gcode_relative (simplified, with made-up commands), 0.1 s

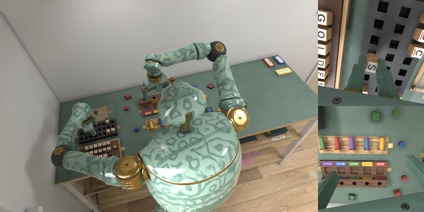R 411 -37 320, 0 0 -100, 0 100 0, 110. L 556 335 71, 1 1 -100, 97 -25 1, 18. Base. Camera -276 251 1140, 58 -25 -77, -46 -88 -6

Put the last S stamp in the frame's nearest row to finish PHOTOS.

T2 G91 G1 X-8.3 Y-2.0 Z7.3 A0.0 B0.2 C0.0 S12.1
